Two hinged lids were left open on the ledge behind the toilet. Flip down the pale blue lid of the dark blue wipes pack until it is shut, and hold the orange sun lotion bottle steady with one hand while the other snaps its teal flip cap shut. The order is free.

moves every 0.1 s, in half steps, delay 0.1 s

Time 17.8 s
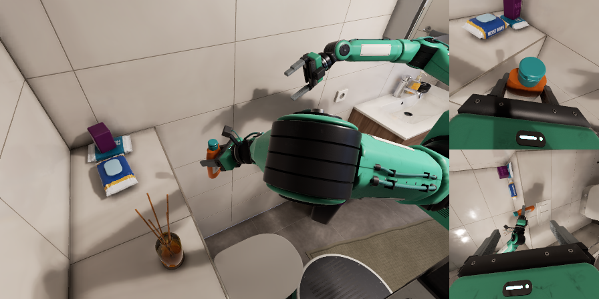C543 R557603441420542458537591520110e693588478 L479639386422550538544500590062e527549295

L420482408499464501500
L421482406499464501500
L420482405500464500500
L421482406500464500500
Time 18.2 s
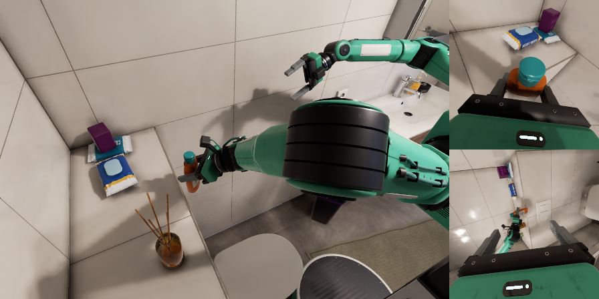C543 R557603441420542458537591520110e693588478 L462637367415550518520500598062e531544293

L421482406499464501500
L423482405499464501500
L427480409499466501500
L435486418499468501500
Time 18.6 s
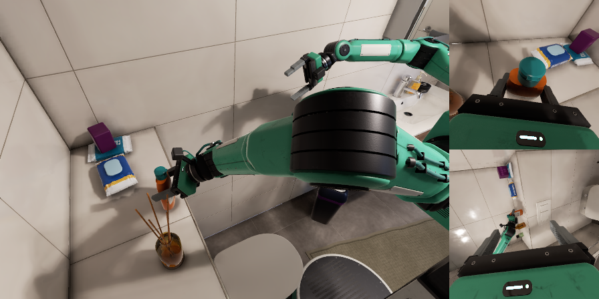C543 R557603441420542458537591520110e693588478 L445634348414550496495500600062e533542294

L455506441500478500500
L477526467500488500500
L493530487
L502522496
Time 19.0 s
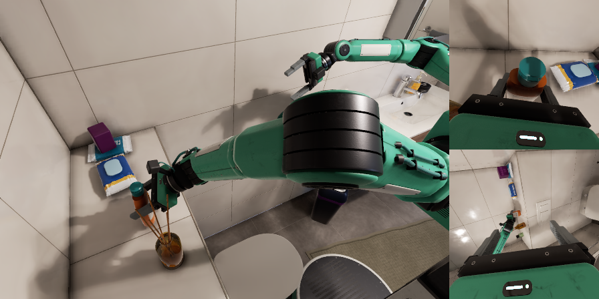C543 R557603441420542458537591520110e693588478 L434636336416550482479500598062e530544296

L506508500
R507496499
L506498500
hold
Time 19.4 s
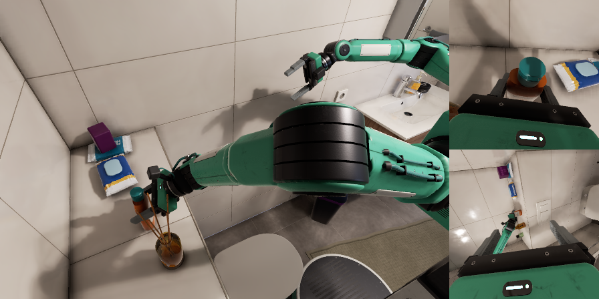C543 R557603441420542458537591520110e693588478 L434639335415550481479500598062e528547296

hold
hold
L504498499500500500528
hold
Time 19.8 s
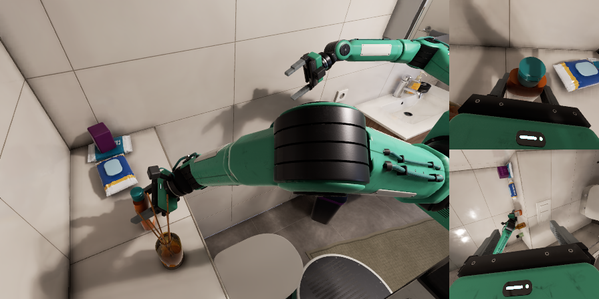C543 R558603441420542458537591520110e693588478 L434639335415550481479500598063e528547296

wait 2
L504496499
hold
L516490502
L534478504
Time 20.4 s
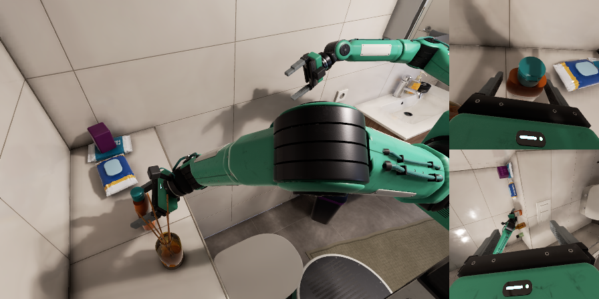C543 R558603441420542458537591520110e693588478 L434639335416550481479500598090e528547296

L556464510
L575452514
L585450516
L585450516
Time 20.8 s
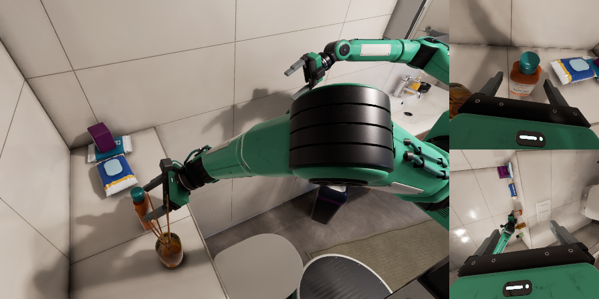C543 R557603441420542458537591520110e693588478 L442634337415550482479500598090e533540295

L573458513500498500520
L555466508
L535478505
hold
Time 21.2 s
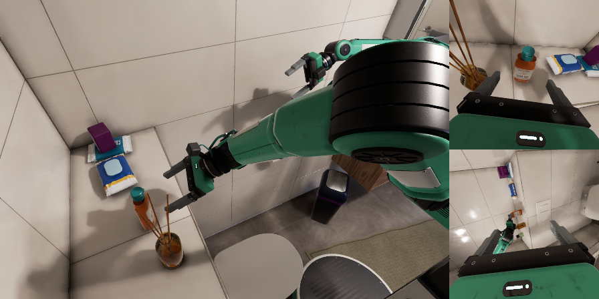C543 R558602441420542458537591520110e693588478 L458625340415550481478500598102e541531295

L506496500
hold
hold
hold
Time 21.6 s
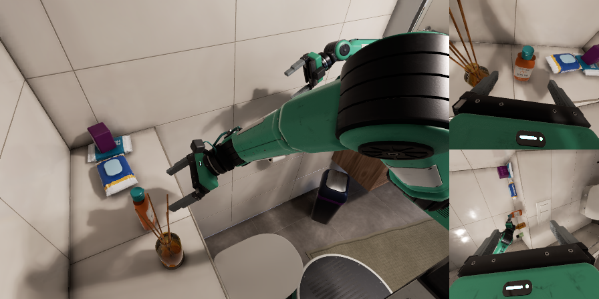C543 R557603441420542458537591520110e693588478 L460624341415550481478500598110e543530295

hold
hold
hold
L506496497
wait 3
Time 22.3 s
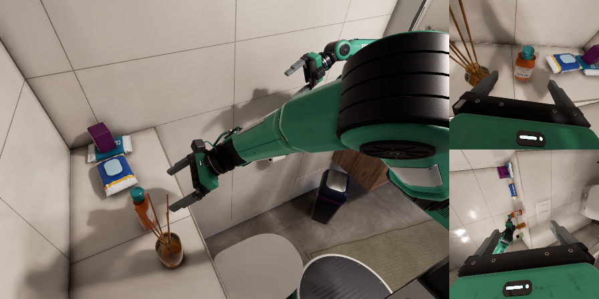C543 R557603441420542458537591520110e693588478 L461623341415550481478500598110e543530295

hold
hold
hold
hold
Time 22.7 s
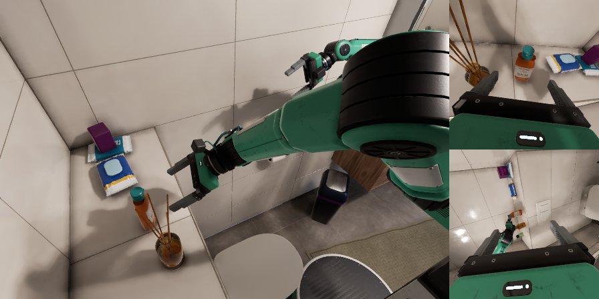C543 R558603441420542458537591520110e693588478 L461623341415550481478500598110e543530295

hold
hold
hold
hold
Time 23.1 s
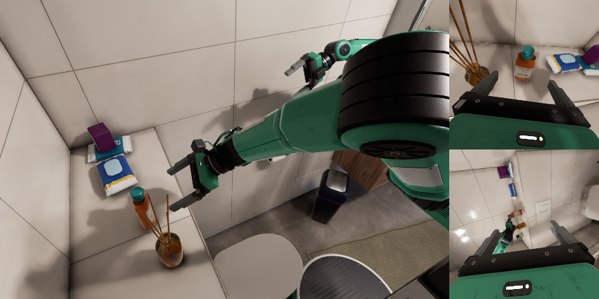C543 R558603441420542458537591520110e693588478 L461623341415550481478500598110e543530295

done
